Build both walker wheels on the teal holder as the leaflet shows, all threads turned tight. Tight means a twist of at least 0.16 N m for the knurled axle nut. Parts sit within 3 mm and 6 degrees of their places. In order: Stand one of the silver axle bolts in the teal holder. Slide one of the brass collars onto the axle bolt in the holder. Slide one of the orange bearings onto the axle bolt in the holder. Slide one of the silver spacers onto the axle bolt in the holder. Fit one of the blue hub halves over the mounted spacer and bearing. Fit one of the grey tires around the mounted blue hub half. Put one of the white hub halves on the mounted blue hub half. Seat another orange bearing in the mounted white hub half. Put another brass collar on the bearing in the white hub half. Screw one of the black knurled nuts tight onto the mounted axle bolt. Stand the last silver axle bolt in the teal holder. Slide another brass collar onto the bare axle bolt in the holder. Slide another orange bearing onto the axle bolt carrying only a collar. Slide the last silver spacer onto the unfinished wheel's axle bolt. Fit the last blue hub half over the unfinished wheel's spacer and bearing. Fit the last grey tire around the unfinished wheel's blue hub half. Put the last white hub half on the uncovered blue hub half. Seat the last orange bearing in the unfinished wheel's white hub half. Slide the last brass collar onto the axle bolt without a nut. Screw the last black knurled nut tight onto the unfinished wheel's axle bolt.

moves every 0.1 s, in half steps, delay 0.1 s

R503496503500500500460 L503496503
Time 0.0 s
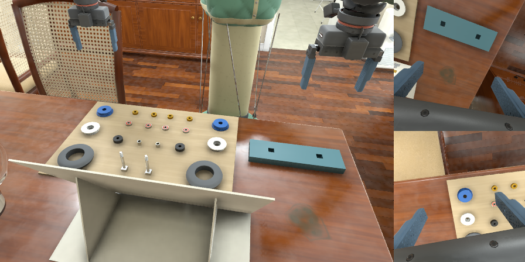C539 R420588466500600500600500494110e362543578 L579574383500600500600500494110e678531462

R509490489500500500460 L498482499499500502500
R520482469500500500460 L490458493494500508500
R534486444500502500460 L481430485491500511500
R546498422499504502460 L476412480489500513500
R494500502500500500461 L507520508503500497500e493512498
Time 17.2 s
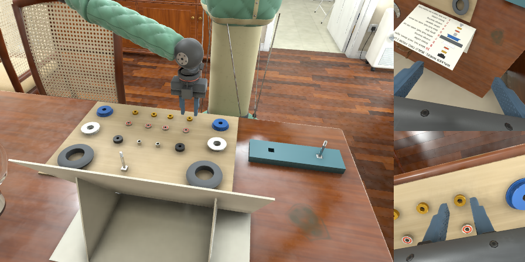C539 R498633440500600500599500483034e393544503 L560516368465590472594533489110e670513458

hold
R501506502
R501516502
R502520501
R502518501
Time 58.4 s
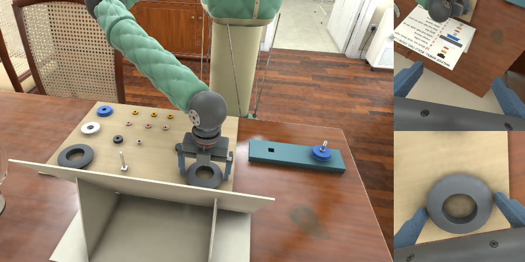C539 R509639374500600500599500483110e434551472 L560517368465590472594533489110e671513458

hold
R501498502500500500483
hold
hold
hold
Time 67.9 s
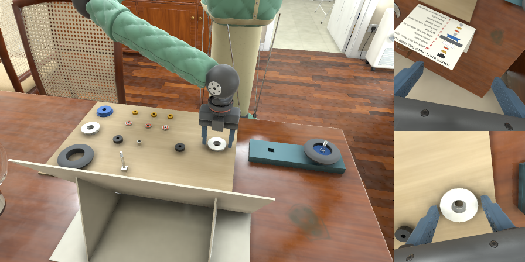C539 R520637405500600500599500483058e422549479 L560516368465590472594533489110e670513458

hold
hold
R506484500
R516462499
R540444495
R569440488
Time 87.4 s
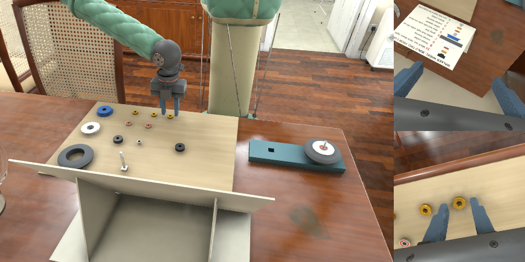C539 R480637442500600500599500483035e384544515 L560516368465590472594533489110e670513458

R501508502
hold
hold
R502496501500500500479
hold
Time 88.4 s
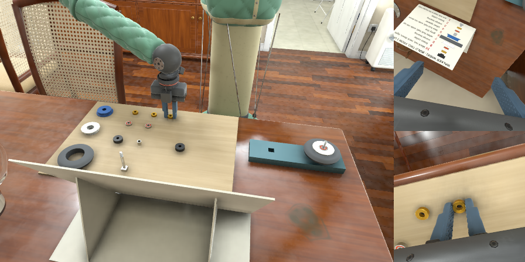C539 R481637442500600500599500483020e385544514 L560516368466590472594533489110e670513458

R556450478
R580452468e552492429
R593458463e564494419
R597462462e572502419
R597466460e575504422
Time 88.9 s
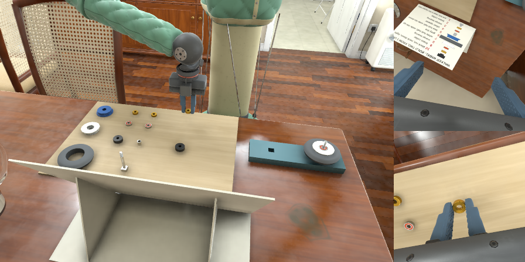C539 R502626433500600500599500483020e397542498 L560517368465590472594533489110e670513458

R597470460e582502422
R598472459
R597476462
R597476462
R600478458
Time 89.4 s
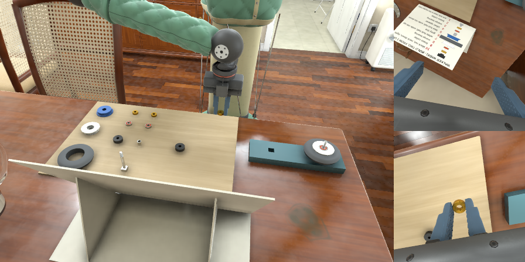C539 R528620422500600501599500483020e418541480 L560516368465590472594533489110e670513458

R599478459
R597480460
R599480459
R595482462
R595484462
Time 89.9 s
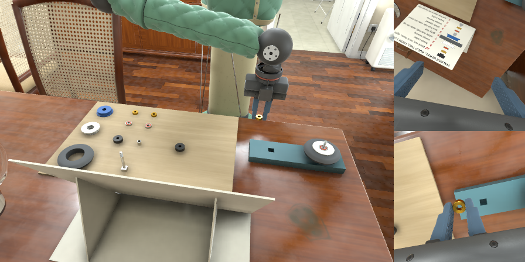C539 R555615410499600501599501483020e443541466 L560517368465590472594533489110e670513458

R599484459
R597484460
R595486460
R597490460
R593492461
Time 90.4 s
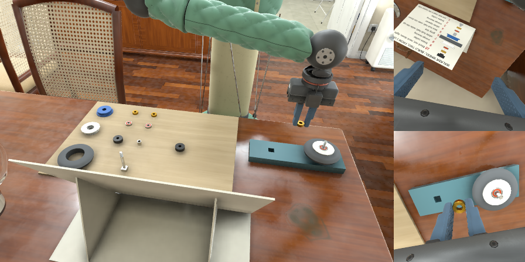C539 R585612397499600501599501483020e472541457 L561517368465590472594533489110e670513458

R576496468
R558498477
R528500490498500499500
hold
hold
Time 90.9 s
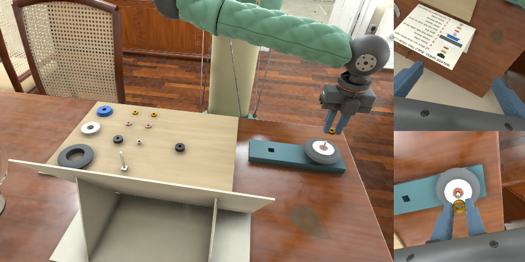C539 R595613392500600500599500483020e486541456 L560516368465590472594533489110e670513458

R496496501
R498498501
R499510502
R497524503
R497530503
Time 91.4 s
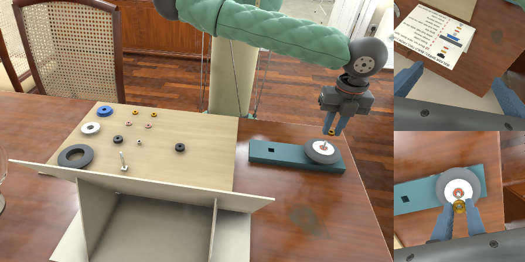C539 R595617392500600500599500483020e486543456 L561516368465590472594533489110e670513458

R497528503
R499522502
R499516502
R499506504
R499500502
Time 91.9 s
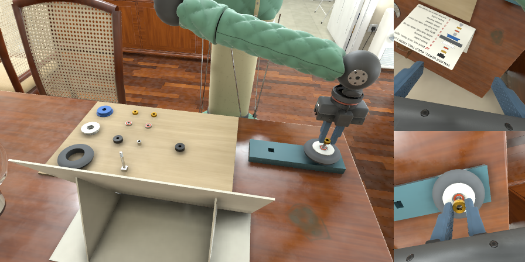C539 R595622392500600500599500483020e487546456 L560516368465590472594533489110e670513458

hold
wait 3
R497496503
hold
R497496503
hold
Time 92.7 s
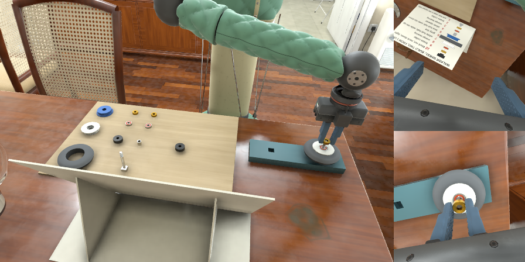C539 R595622392500600500599500483020e487546456 L560516368465590472594533489110e670513458

hold
R499510502
R499522502
R499522502
R498512501500500500511
hold
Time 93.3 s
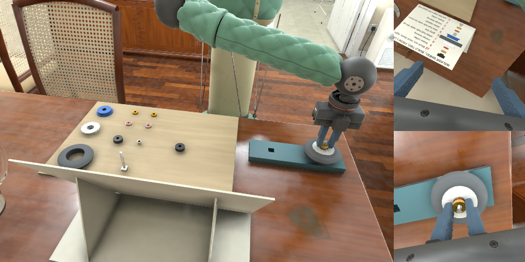C539 R595626392500600500599500483020e487549457 L560517368465590472594533489110e670513458

R497498503
hold
R499492502
R499472502
R493452504500500500513
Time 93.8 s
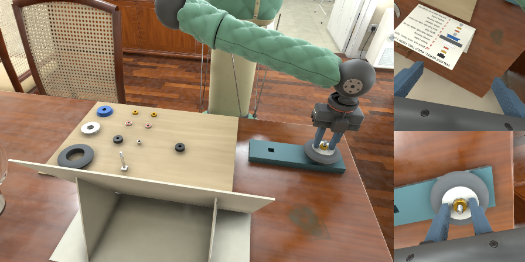C539 R595626392500600500599500483031e487547457 L560516368465590472594533489110e670513458

R460448505500498500500
R423456508500496500500
R401474510500492500500
R395486512500488500500
R397494511500488500500
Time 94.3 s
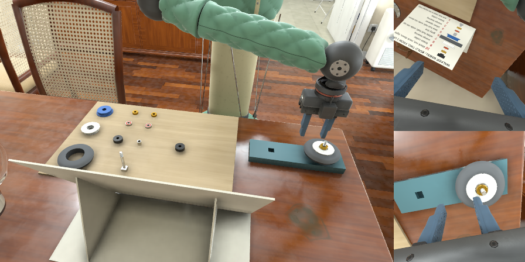C539 R578616394500600500599500488044e467542458 L560516368465590472594533489110e670513458

R397498511502490499500
R395502512502490499500
R397504511500488500500
R395506510500488500500
R395508510500488500500
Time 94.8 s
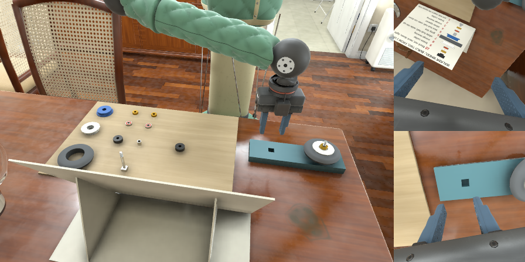C539 R550617396500600499600500499044e442541466 L561516368465590472594533489110e670513458

R399510510501488502500
R395512512501488502500e437502533
R397514511500490500500e439504534
R399516510500490500500e444508535
R401520510502488499500
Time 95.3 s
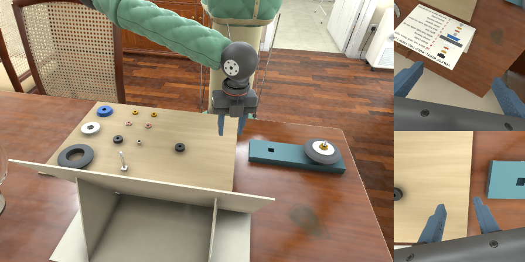C539 R522621399500600499600500510044e422541477 L560516368465590472594533489110e670513458

R401520510500488500500
R401526510500490500500
R405530511501490502500
R427530508501490502500
R450526506500494500500
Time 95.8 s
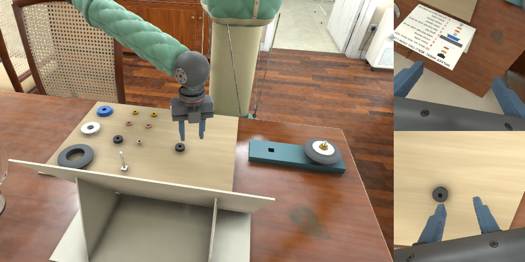C539 R496629401500600500598500520044e408543488 L560516368465590472594533489110e670513458

R474516503
R494504502
hold
hold
hold
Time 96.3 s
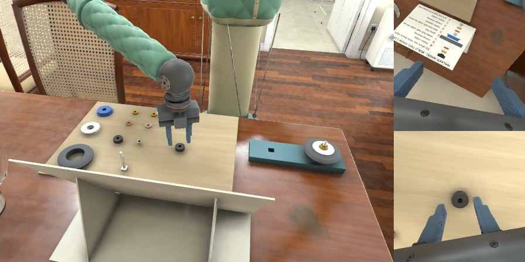C539 R491632401500600500598500522044e406544490 L560516368465590472594533489110e670513458

hold
R503496503
R505496503
hold
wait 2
R501508502
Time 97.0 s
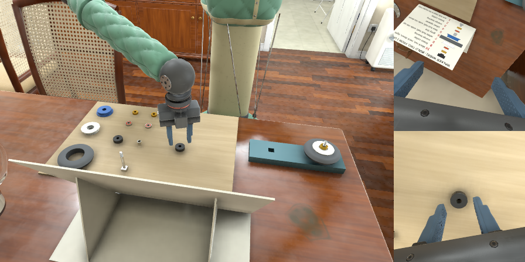C539 R491632401500600500598500522044e406544490 L560516368465590472594533489110e670513458

R501520502
R501526502
R501524502
R502516501
R502508501
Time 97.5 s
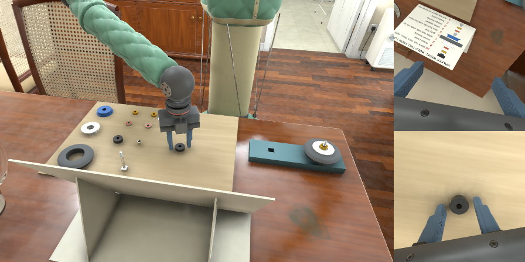C539 R491638401500600500598500522044e407547490 L560517368465590472594533489110e670513458

hold
hold
R501496502500498500476
hold
hold
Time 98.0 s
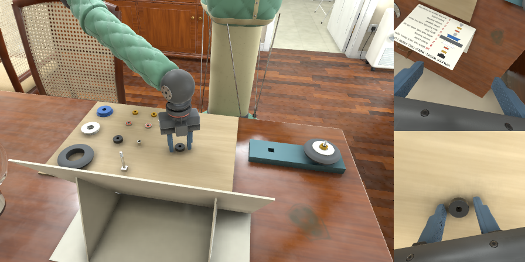C539 R491639401500600500597500523028e407547490 L560516368465590472594533489110e670513458

hold
R502494501
R513476501
R525458501498496501500
R551448498500492500500e534480467
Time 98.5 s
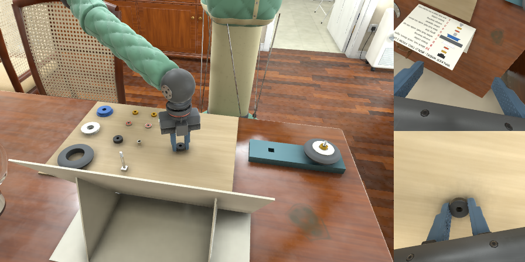C539 R494635401500600500597500524027e408545489 L560516368465590472594533489110e670513458

R576446497501490502500e553484453
R590452495501490502500e561490451
R596458493500490500500e565496452
R596464493500490500500
R598466493500490500500
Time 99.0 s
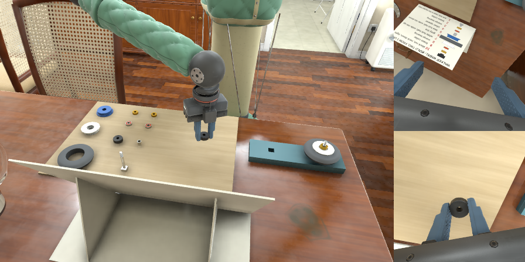C539 R514624399500600500595500532027e421541478 L560516368465590472594533489110e670513458

R598468494500490500500
R598470494499488498500
R598472494499488498500
R596474495500490500500
R598476494498490501500
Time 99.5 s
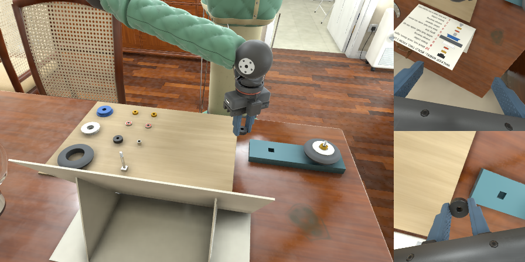C539 R541617397500600500591500542027e440539467 L560516368465590472594533489110e670513458

R598476493498490501500
R596478493500490500500
R598478494499490498500
R598480495499490498500
R600480494500490500500
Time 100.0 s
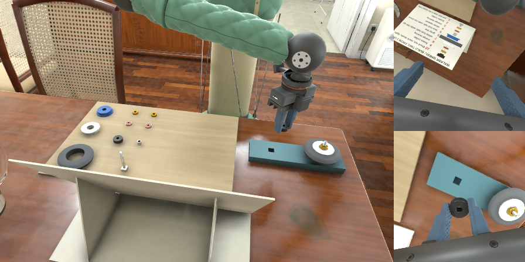C539 R568612394500600500587500550027e463538459 L561517368465590472594533489110e670513458

R598484495498490501500
R596488493498490499500
R576494495498492499500
R556498498500494500500
R527498500
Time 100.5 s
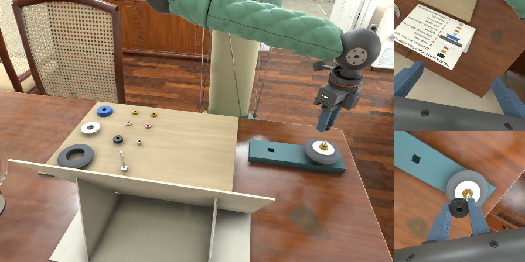C539 R593609392500600500582500557027e485538455 L561517368465590472594533489110e670513458

hold
R496496501
hold
hold
hold
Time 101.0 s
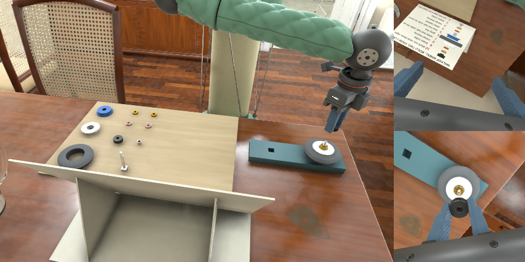C539 R595610392500600500582500558027e486538455 L560516368465590472594533489110e670513458

R497496503
R494496502
hold
hold
hold
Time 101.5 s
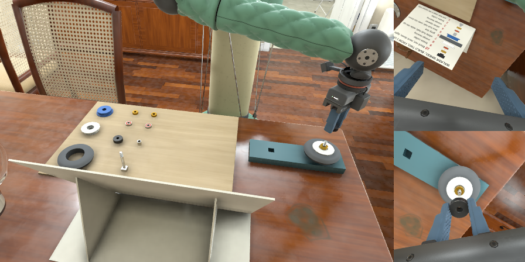C539 R595610392500600500582500558027e486538455 L560516368465590472594533489110e670513458

hold
R499516504
R499536504
R499544502
R499540502
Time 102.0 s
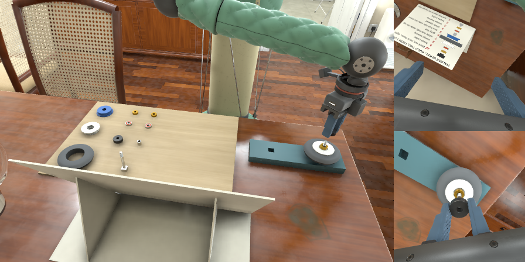C539 R595616392500600500582500558027e487541456 L560516368465590472594533489110e670513458

R497532505
R497518503
R499506502
hold
R499496502
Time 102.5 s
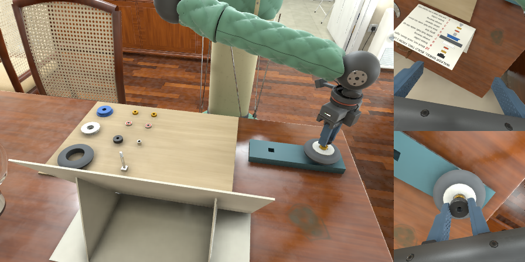C539 R595622392500600500582500558027e487544456 L560516368465590472594533489110e670513458

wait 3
R499504502
R499508502500506500500
R499506502500544500500
R499500502498584501500
R497498503498604501500
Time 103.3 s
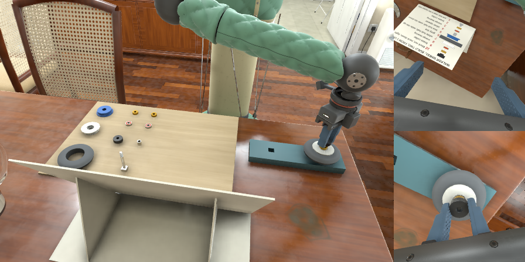C539 R595623393500600501592500538027e487545456 L560516368465590472594533489110e670513458

R496498501500610500500
R498498501500612500500
R498498501498612501500
R499498502498608501500
R499498502498612501500
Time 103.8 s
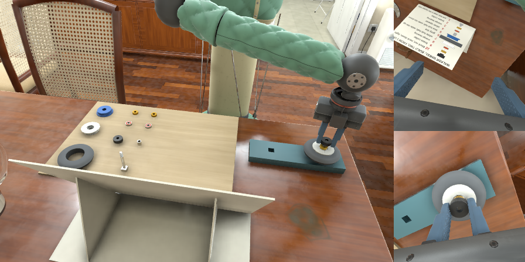C539 R595623393500600500573500432027e487548457 L560516368465590472594533489110e670513458

R498498501498610501500
R498498501498612499500
R496498501498612499500
R498498501498608501500
R498498501500610500500
